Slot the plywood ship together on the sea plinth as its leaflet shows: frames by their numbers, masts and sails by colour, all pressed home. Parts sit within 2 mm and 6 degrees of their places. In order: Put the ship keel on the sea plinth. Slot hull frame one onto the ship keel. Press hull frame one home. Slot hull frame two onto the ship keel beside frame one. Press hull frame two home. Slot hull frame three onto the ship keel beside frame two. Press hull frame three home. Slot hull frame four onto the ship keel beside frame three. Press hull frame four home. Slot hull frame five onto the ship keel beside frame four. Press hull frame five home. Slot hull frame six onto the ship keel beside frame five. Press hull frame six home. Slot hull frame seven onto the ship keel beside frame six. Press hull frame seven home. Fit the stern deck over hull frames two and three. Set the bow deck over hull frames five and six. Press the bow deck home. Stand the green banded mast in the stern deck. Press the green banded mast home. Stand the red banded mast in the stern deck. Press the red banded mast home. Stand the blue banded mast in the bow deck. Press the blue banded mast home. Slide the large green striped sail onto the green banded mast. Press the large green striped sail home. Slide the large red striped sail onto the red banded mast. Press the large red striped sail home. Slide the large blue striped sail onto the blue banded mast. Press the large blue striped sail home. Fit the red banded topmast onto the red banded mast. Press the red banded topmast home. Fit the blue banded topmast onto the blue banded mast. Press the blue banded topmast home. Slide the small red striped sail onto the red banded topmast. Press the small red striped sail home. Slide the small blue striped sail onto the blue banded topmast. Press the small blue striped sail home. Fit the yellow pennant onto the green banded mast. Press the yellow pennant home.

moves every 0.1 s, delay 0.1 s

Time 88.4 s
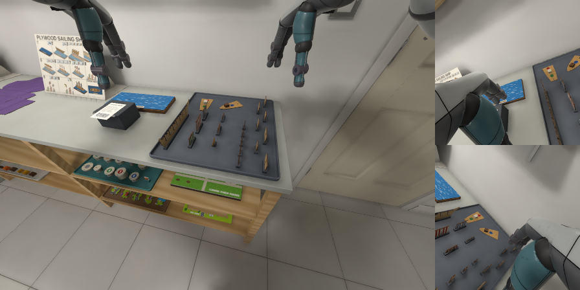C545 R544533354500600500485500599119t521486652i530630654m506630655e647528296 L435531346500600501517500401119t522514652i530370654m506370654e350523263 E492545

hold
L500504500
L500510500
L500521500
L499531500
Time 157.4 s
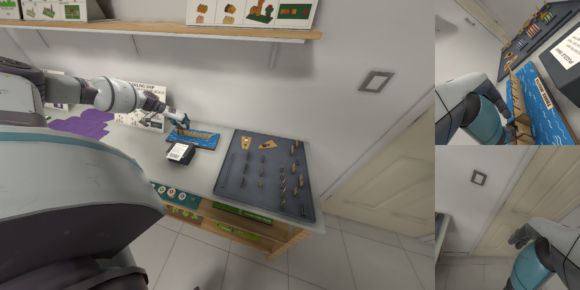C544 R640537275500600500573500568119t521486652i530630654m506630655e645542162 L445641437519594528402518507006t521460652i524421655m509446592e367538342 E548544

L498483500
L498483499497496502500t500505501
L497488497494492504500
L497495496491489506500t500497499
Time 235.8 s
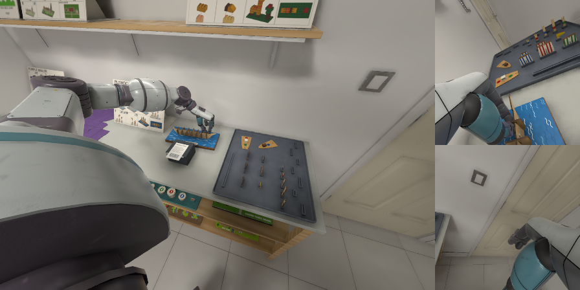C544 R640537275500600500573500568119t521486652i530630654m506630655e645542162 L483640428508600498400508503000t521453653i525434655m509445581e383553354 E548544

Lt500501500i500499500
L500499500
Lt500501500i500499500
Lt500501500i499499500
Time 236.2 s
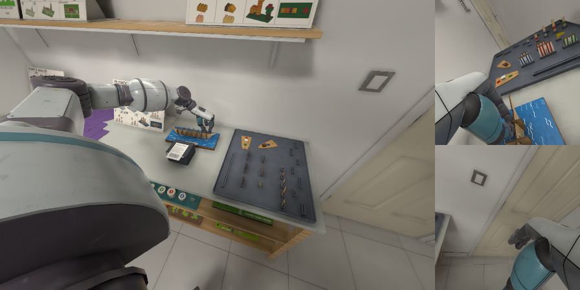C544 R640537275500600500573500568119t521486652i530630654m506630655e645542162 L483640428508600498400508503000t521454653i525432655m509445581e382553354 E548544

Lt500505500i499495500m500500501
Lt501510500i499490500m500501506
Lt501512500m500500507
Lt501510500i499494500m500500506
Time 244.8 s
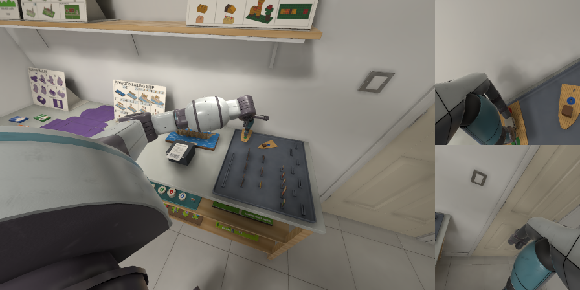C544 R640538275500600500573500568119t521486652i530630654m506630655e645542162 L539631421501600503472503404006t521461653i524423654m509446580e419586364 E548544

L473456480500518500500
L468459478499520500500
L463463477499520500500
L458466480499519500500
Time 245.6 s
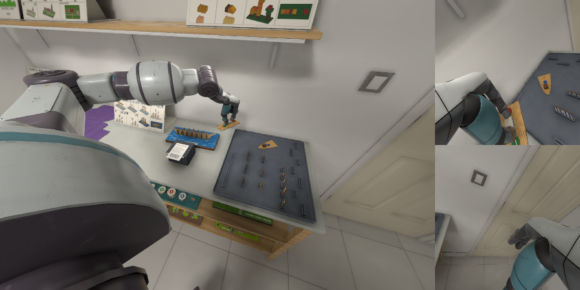C544 R640537276500600500573500568119t521486652i530630654m506630655e645542162 L508604406501600503426503433007t521461653i524423654m509445579e378541352 E548544

L444493503498519499500e467434465
L445497507499518499500
L447501510499517499500
L449505513499517499500
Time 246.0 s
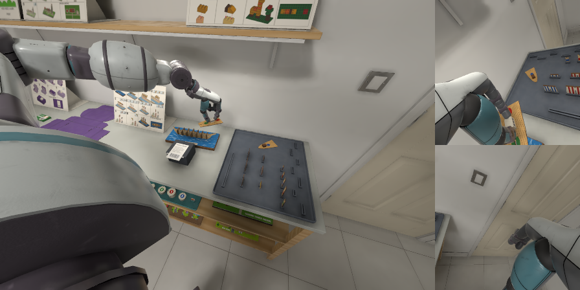C544 R640537275500600500573500568119t521486652i530630654m506630655e645542162 L486603407502600502411503455007t521461653i524423654m509445579e368519339 E548544

L452509516499518500500
L455515520499519500500
L456522524499519500500
L459529528499519500500
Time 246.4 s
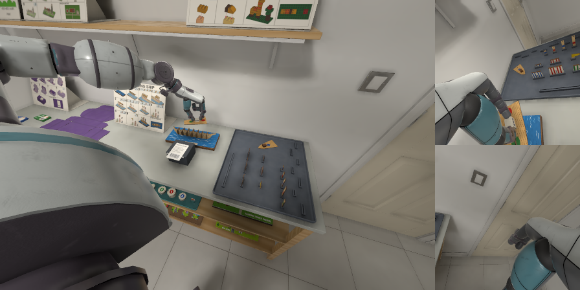C544 R640537275500600500573500568119t521486652i530630654m506630655e645542162 L467608414503600501402503479007t521461653i524423654m509445579e364521335 E548544

L464533531499519501500
L470535532499520501500
L474535530500520501500
L478533526500517501500
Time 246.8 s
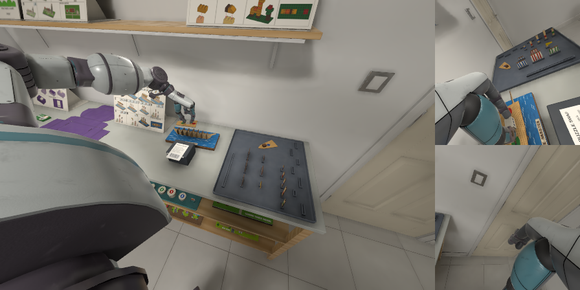C544 R640537275500600500573500568119t521486652i530630654m506630655e645542162 L453621426503600500400503507007t521461653i524423654m509445579e369533343 E548544

L481531522500512501500
L486527516500508502500
L491523509
L496515504500501501500
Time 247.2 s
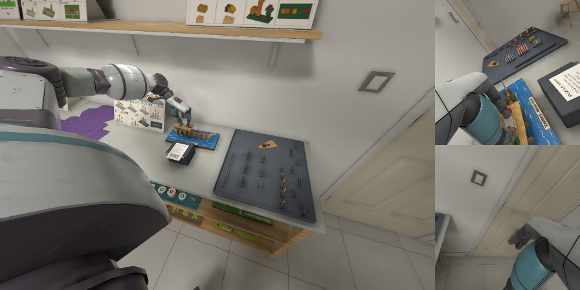C544 R640537275500600500573500568119t521486652i530630654m506630655e645542162 L447632432503600499402503520007t521461653i524423654m509445579e375541349 E548544

L498507502
hold
hold
Lt502493499m500499499
L499501499501499501500
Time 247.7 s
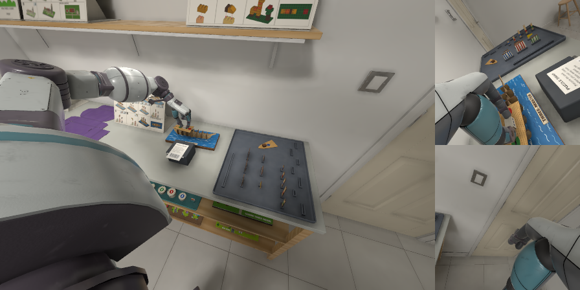C544 R640537275500600500573500568119t521486652i530630654m506630655e645542162 L447634433502600499402502520007t521461653i524423654m509445579e376542350 E548544

L499503498501497501500
L499503498501497500500
L499503498501497500500
L499502499
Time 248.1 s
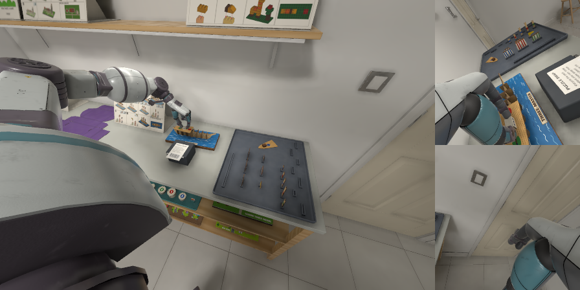C544 R640537275500600500573500568119t521486652i530630654m506630655e645542162 L447635433502600501401502517007t522461654i524423654m509444578e375541349 E548544

L500502500
L501502501
L501503501
hold
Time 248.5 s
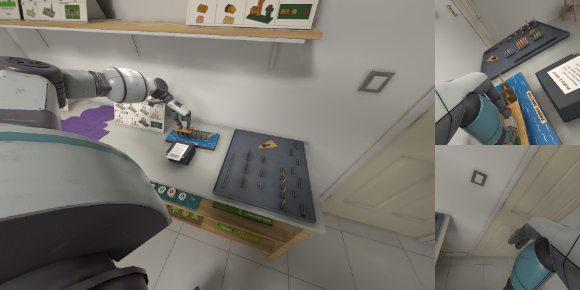C544 R640537275500600500573500568119t521486652i530630654m506630655e645542162 L447636433501600501401501516007t522461654i524423654m509444578e375541349 E548544

L500502500
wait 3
Lt501495498i500505499
Lt500498500i500502500
Lt500501500i501500500
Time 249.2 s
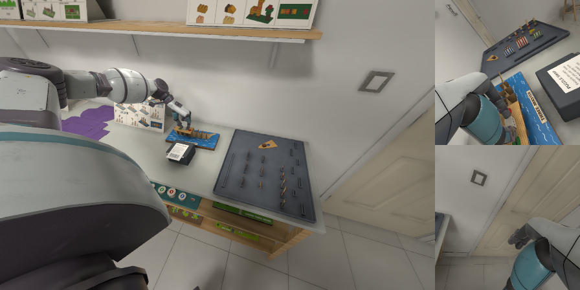C544 R640537275500600500573500568119t521486652i530630654m506630655e645542162 L447636433501600501401501516008t522462654i524422655m509444578e375541349 E548544

Li500499499
Lt500501500i500499500
Lt500501500
Lt500504500i499497500
Lt500509500i499494500m500501504
L500500500t500512500i499493500m500502508
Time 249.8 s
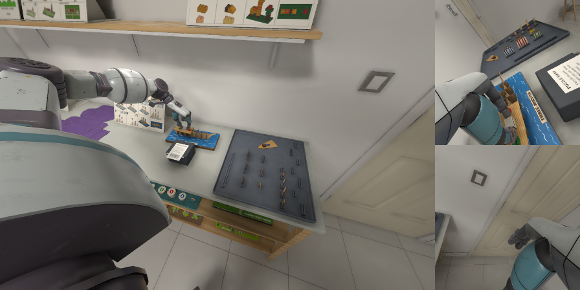C544 R640537275500600500573500568119t521486652i530630654m506630655e645542162 L447636433501600501401501516011t521463653i523420655m509444578e375541349 E548544

Lt500511500m500501511
Lt500508500
Lt500502500m500500503
Lt500499500m499500503
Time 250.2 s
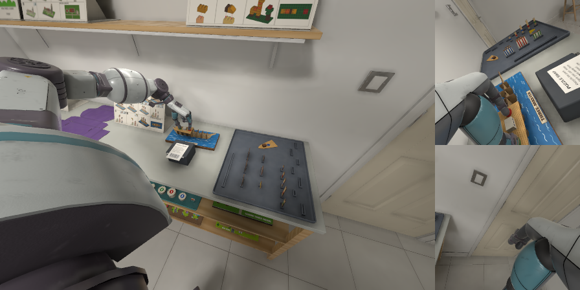C544 R640537275500600500573500568119t521486652i530630654m506630655e645542162 L447636433501600501401501516024t521475653i523414655m509446589e375541349 E548544

Lt500498500
L500499500t500497500m500500503
L500492500t500497500
L498486500m500499501
L490486502500502502500
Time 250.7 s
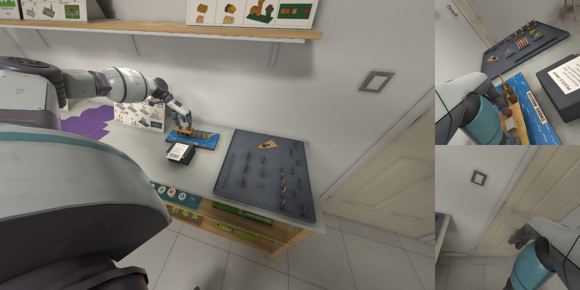C544 R640537275500600500573500568119t521486652i530630654m506630655e645542162 L446634432501600501401501516022t522472653i523413655m509446593e374540348 E548544

L483491504500503503500t500499500
L483499505500503503500
L488505504500502503500
L495509502
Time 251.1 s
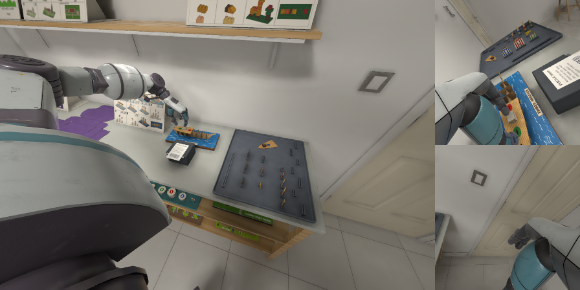C544 R640537275500600500573500568119t521486652i530630654m506630655e645542162 L440632434497600501402497519021t522471653i523413655m508445593e374539348 E548544

L499510500
L499511500
L499514500
L499515500i500498500
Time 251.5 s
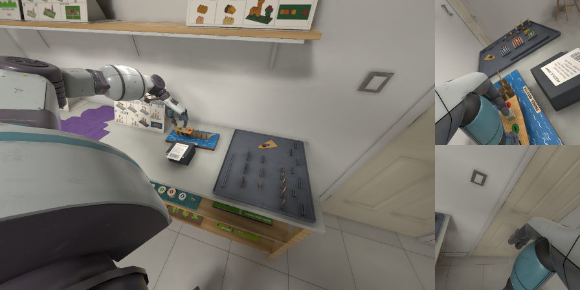C544 R640538276500600501573500568119t521486652i530630654m506630655e645542163 L440633435498600501402498519020t522471653i523415654m508445593e375541350 E548544

hold
Li499497501
Li499496502
L497512500t500503500i499492502
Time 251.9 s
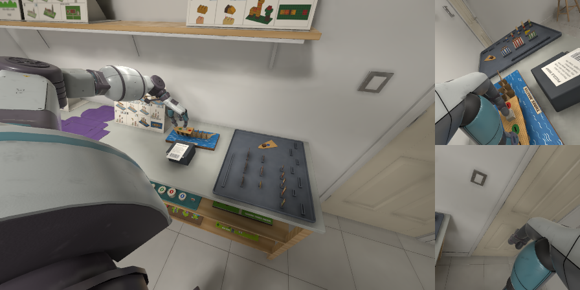C544 R640538276500600500573500568119t521486652i530630654m506630655e645542163 L440634435499600501402499519020t522471653i523416654m508445593e375541350 E548544

L498506500i499491502
L500499500i499490502
L508492498500500500500i499491501
L517487496499498498500
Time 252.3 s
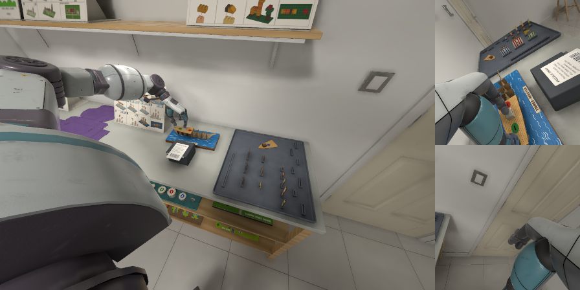C544 R640537275500600500573500568119t521486652i530630654m506630655e645542162 L441632434499600501402499519027t521474653i522407656m508445593e374539348 E548544

L518490495499498497500i500501499
L514497496499498497500i500504499
L507501498i500504499
Li500503500
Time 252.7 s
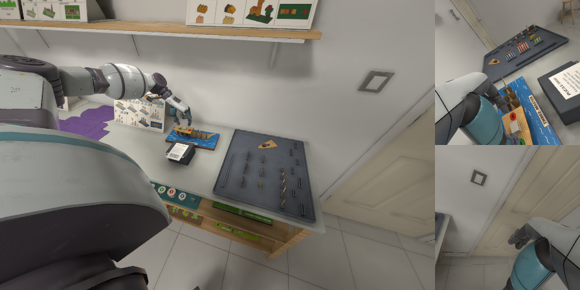C544 R640537275500600500573500568119t521486652i530630654m506630655e645542162 L447630433502600500401502517027t522474653i522408654m508445593e374539348 E548544

L500501501
hold
L501501500t500499500i500501500
L501506500t500496500i501505500
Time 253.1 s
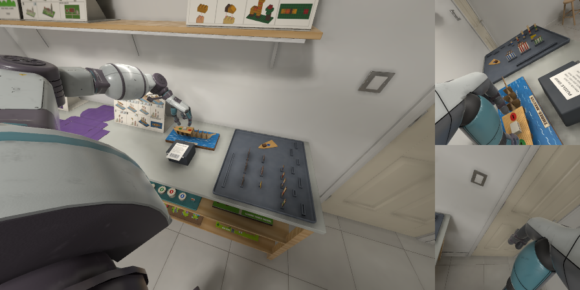C544 R640537275500600500573500568119t521486652i530630654m506630655e645542162 L447630433502600500401503517026t522474653i522410655m508445593e374539348 E548544

L500513500500500499500
L500516501t500496500i501505500
L499515501t500496500i500505500
L499509500t500496500i500505500
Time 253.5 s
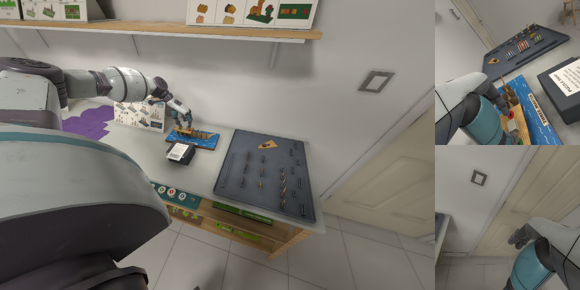C544 R640537275500600500573500568119t521486652i530630654m506630655e645542162 L447635433503600499401503517018t522469653i523416655m508445593e376541349 E548544

L500504499t500496500i500505500
Lt499496500i500505500
Lt500496500i501505500
Lt500495500i501505500
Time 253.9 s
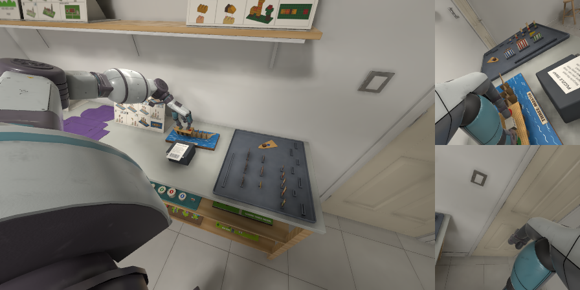C544 R640537275500600500573500568119t521486652i530630654m506630655e645542162 L447636433503600500401503517012t521465653i523421655m508445593e376542350 E548544

Lt500495500i501505500
Lt500495500i499500500
Lt500497499i500504499
Lt500494498i501507498m500500496
Lt500493498i501508498
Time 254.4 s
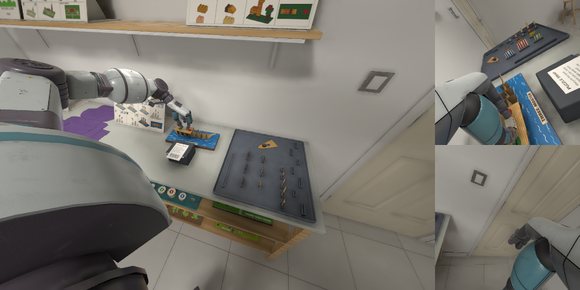C544 R640537275500600500573500568119t521486652i530630654m506630655e645542162 L447636433503600500401503517008t521463654i523424655m508445593e376542349 E548544

Lt501492498i502509498m500500496
Li501508498m500500496
Lm500500496
Lm500500496
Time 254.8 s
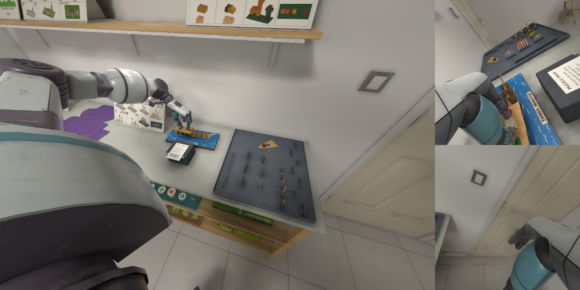C544 R640537275500600500573500568119t521486652i530630654m506630655e645542162 L447636433503600500401503517007t521462653i524425655m508445586e376542349 E548544

hold
L500498500m500500496
L500496500
L500495501m500500496
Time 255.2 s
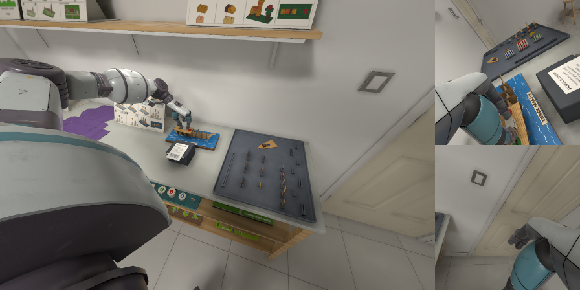C544 R640537275500600500573500568119t521486652i530630654m506630655e645542162 L447636433503600500401503517007t521462653i524425655m509445582e375541349 E548544

L500496500
L500497500
hold
hold
